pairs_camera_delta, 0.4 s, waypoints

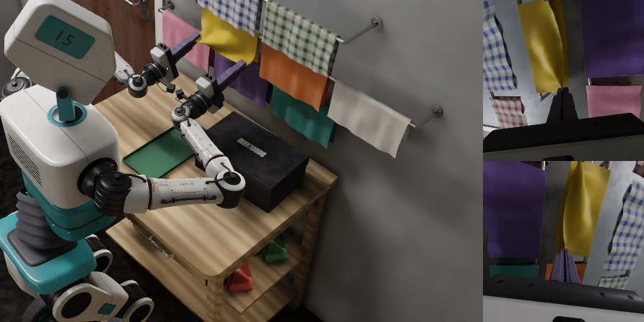R 0 -297 1955, 69 -65 32, -14 -55 -82, 2. L -148 -404 2052, 69 -66 32, 14 54 83, 3. Base. Camera 1480, 7 -71 -70

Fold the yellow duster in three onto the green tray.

R: position x=-10 y=+1 z=-14 rotation rx=-9.4 ry=-7.0 rz=+6.3 grip=-2 | L: position x=-10 y=+0 z=-15 rotation rx=-9.9 ry=-7.1 rz=+6.5 grip=+3 | base forward=+0 left=+0 turn_left=+0.0
